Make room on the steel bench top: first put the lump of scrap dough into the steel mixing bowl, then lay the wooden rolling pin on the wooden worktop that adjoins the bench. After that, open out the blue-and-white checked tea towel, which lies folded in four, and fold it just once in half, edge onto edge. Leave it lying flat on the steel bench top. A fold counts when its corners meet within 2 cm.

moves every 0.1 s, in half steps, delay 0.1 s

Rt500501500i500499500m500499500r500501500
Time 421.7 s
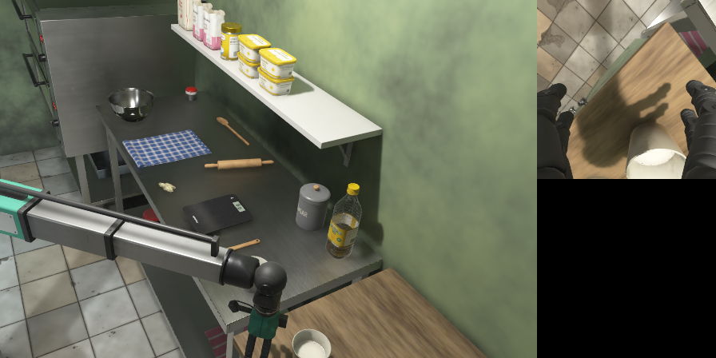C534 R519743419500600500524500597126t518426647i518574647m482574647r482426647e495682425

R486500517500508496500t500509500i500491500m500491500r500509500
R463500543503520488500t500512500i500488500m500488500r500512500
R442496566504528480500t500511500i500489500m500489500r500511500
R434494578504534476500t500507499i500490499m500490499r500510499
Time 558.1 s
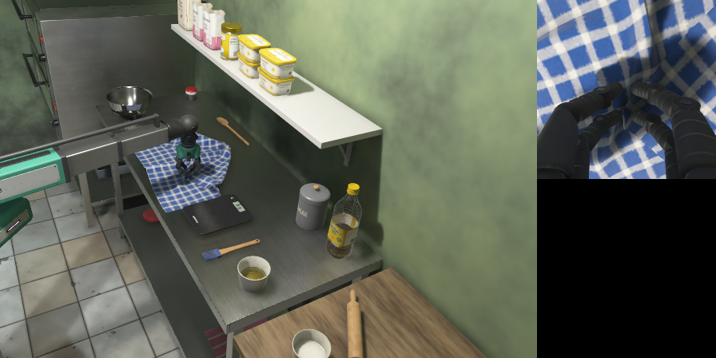C534 R442755629495597524598500519006t518490647i518512647m482512647r482488647e427695597

Rt500506500i500494500m500494500r500506500
Rt500506500i500494500m500494500r500506500
Rt500506499i500493499m500493499r500508499
Rt500504498i500493497m500493497r500507497
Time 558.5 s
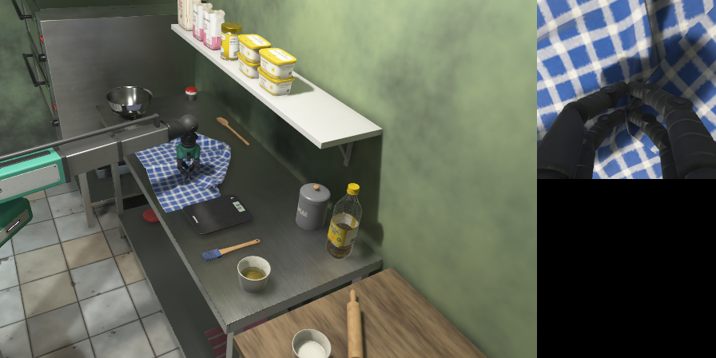C534 R442755629495597524598500519000t518495648i518508648m482508648r482492649e427695597

Rt500507496i500489495m500489495r500511495
Rt500507497r500511495
Ri500490496
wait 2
Rt500507497
Rt500508497i500489495m500488495r500512495
R504496498504500505500t500511495i500484493m500483493r500517492
R507492497511500510500t500513494i500482491m500481491r500519491
R509488496517500514500i500481491
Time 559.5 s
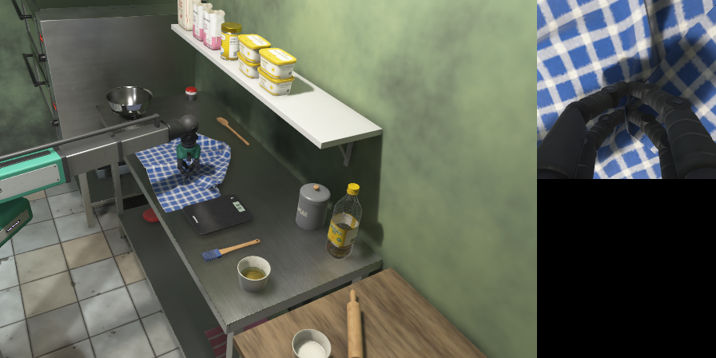C534 R442754628494596526598501519000t518496648i518507648m482507648r482492649e428695596

R510484498520500515500r500520490
R512480497521500517500
R510478498521500517500
R505484498514500511500
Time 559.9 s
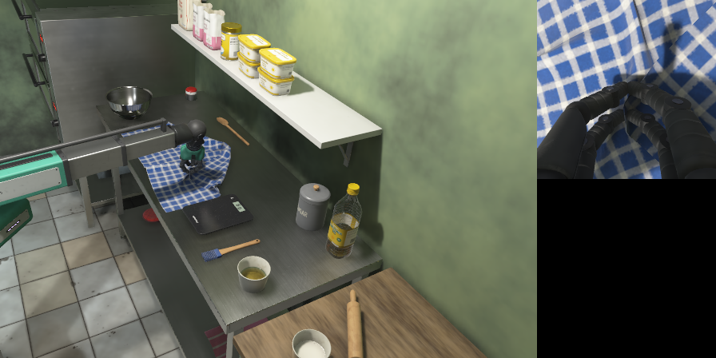C534 R444751628483590539597510520000t518497648i518507648m482507648r482492649e435695588

R502494499
hold
hold
hold
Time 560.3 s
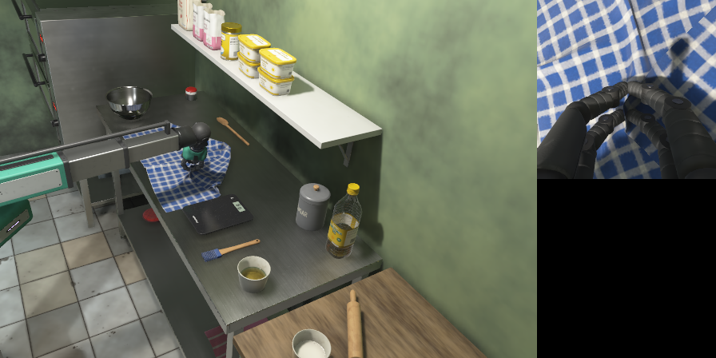C534 R445749628478587544597514521000t518497648i518507648m482507648r482493648e438695585

hold
R500500500
Rr500519491
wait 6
R513490501503498512500
R526480499506498524500
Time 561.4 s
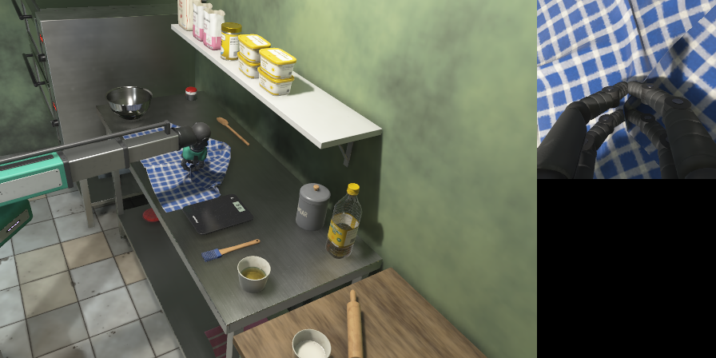C534 R445749628478587544597514521000t518497648i518507648m482507648r482493648e438695585

R537472499510498531500
R538462501509498535500
R547458501510498537500
R551454501512500536500
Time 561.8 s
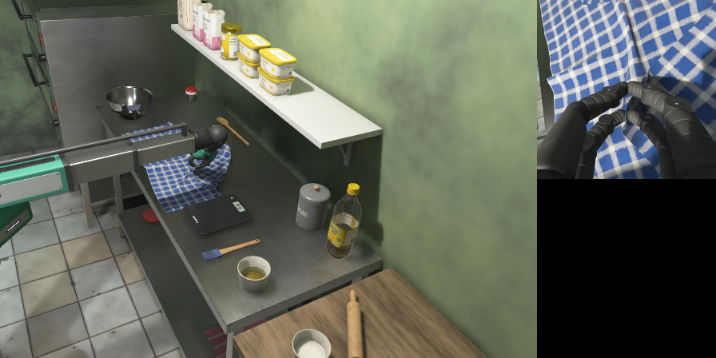C534 R451742628459577549591533524000t518497648i518507648m482507648r482493648e456695584

R555450499512500536500
R557446500512500536500
R564446502511502534500
R567448503510504531500
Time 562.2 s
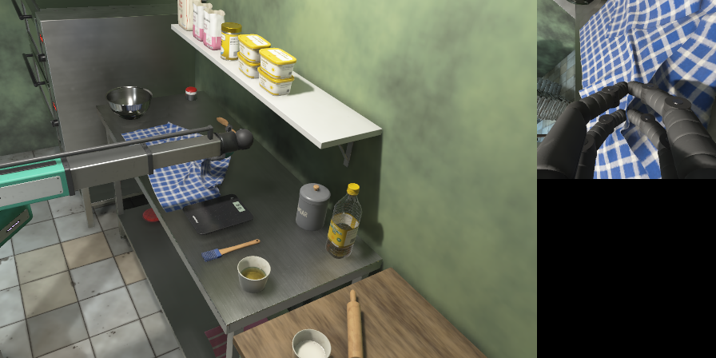C534 R463731628440558555579555528000t518497648i518507648m482507648r482493648e478695582

R569454502508504527500
R572462503505506522500
R577482505499508513500
R577504505491506504500
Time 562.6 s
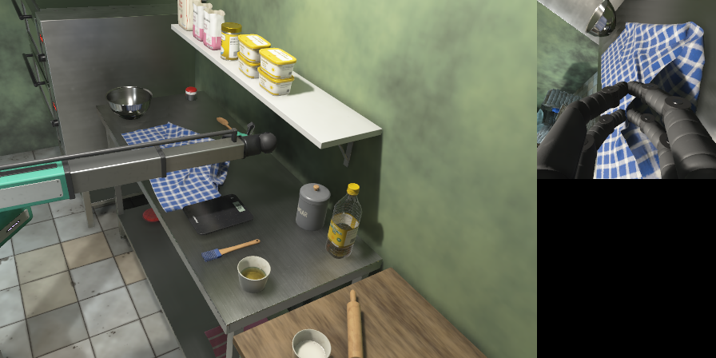C534 R478721629432541561567568529000t518497648i518507648m482507648r482493648e498695580

R573524506483506497500
R570538508478506490500
R565546508475506487500
R562552507471506485500
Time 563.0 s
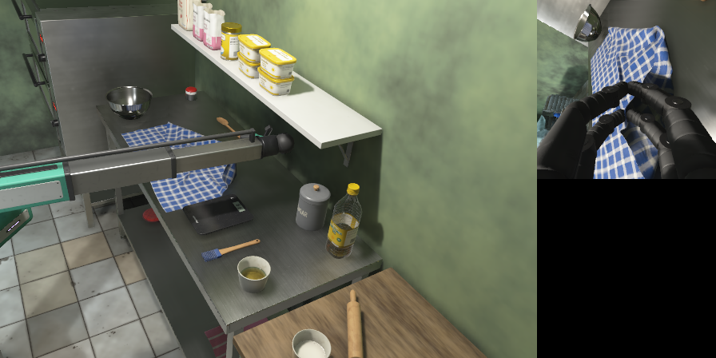C534 R495725630435549559569570518000t518497648i518507648m482507648r482493648e512695583

R560554506471508480500
R558554507474508477500
R553552506476510471500
R546550505478510471500
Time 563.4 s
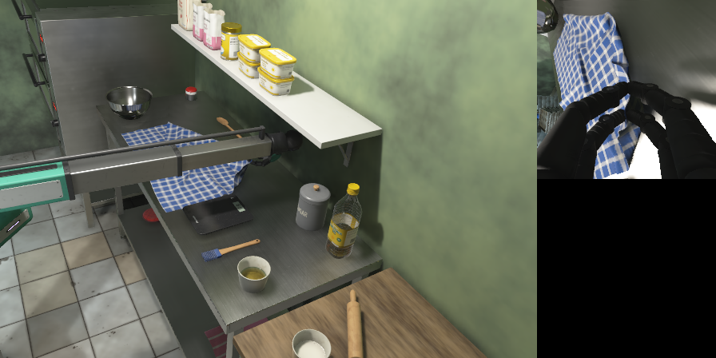C534 R509737632446568550579562500000t518497648i518507648m482507648r482493648e520695590

R535538504484510474500
R527528505488508479500
R514514502492504488500
R504504500
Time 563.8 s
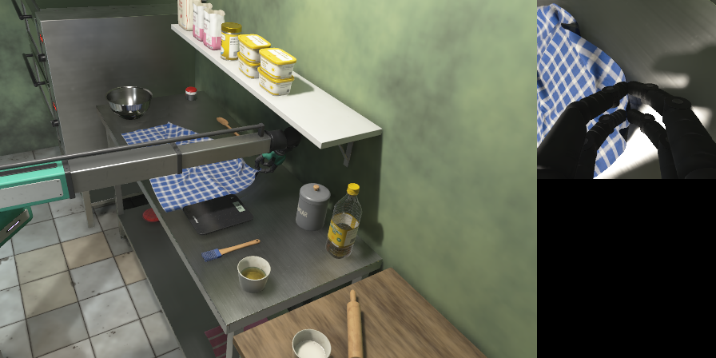C534 R518746632464583543588545487000t518497648i518507648m482507648r482493648e518695594

hold
hold
hold
R500500500
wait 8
R505510496493500494500
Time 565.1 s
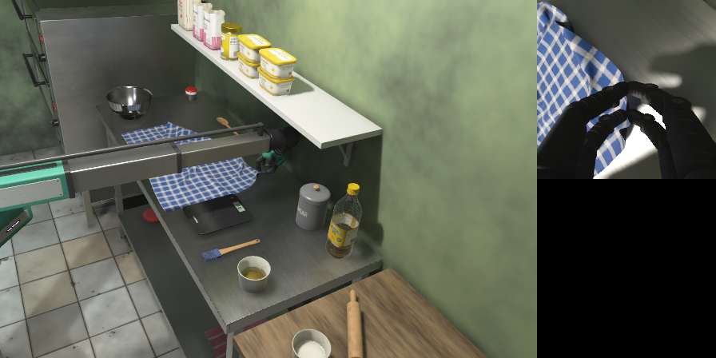C534 R519747632466584542589543486000t518497648i518507648m482507648r482493648e518695595

R508520494486500489500
R510522493482500484500
R510522493481500482500
R506520495482502480500
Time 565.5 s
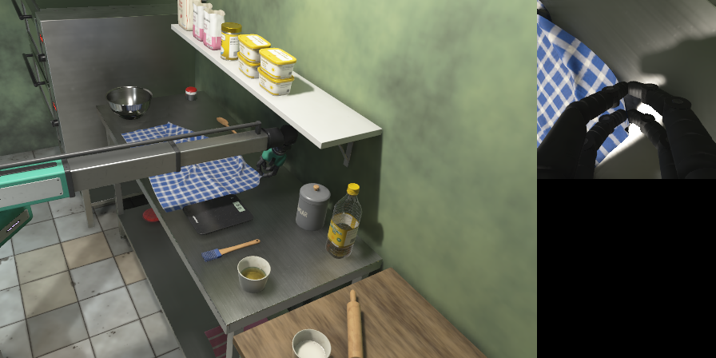C534 R521751631474591533592533482000t518497648i518507648m482507648r482493648e516695598

R505518496484502479500
R504514494486502478500
R504512494486502478500
R502508495486502480500
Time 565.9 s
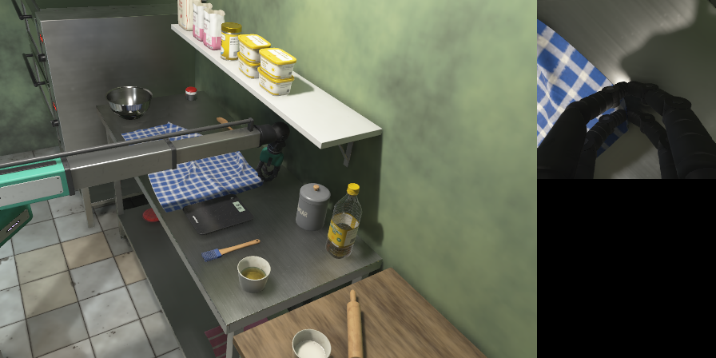C534 R522755629490597522596516477000t518497648i518507648m482507648r482493648e509695602

R501506497490500483500
hold
R502500499498500496500
hold
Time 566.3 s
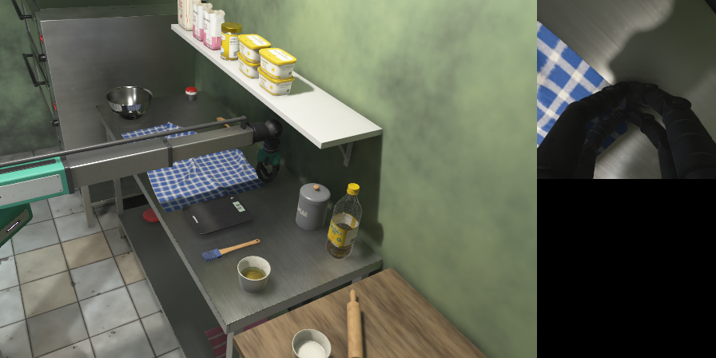C534 R523756628499599516597505476000t518497648i518507648m482507648r482493648e502695605

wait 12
Rt500511495i500483492m500483492r500517492
Rt500502497i500492495m500492495r500508495
Rt500491499i500504498m500505498r500495498
Rt500486499i500511499m500511499r500489499
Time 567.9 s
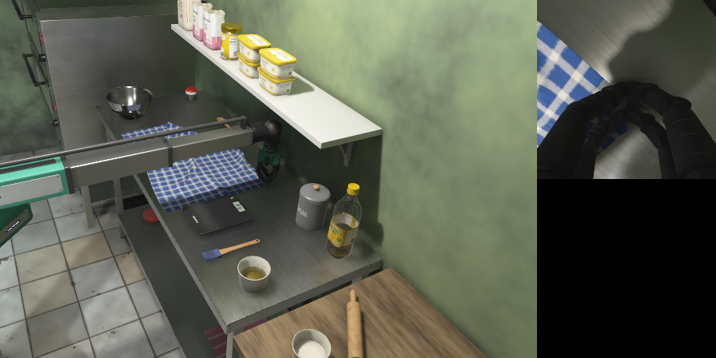C534 R523756628500599516597504476000t518496648i518507648m482507648r482493648e502695605

Ri500511500m500512500r500488499
Rm500508500r500492500
Rr500497500
hold
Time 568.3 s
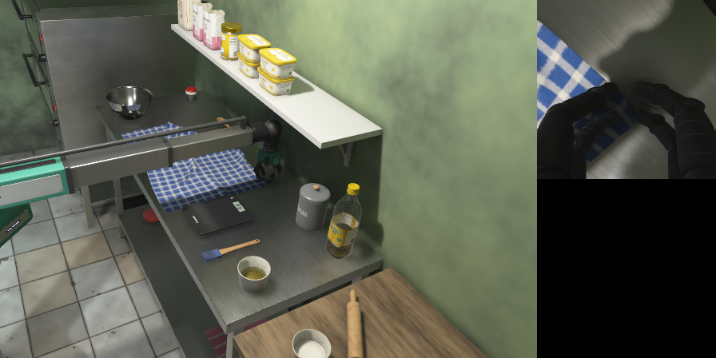C534 R523756628500599516597504476019t518482647i518517647m482518647r482482646e502695605

hold
hold
R512500497500502491500t500493500i500507500m500506500r500494500
R524498494503502483500t500488500i500512500m500512500r500488500
R520490491517498484500
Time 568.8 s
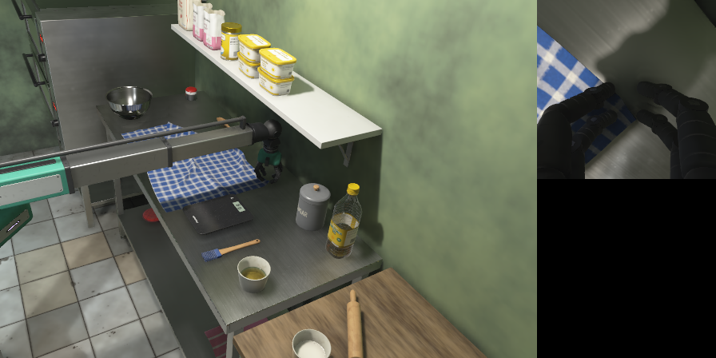C534 R525756628504599516597500476028t518478647i518521647m482521646r482479647e502695605

R510482489531494486500
R498474490540492491500
R487468495542492496500
R477462497541490499500
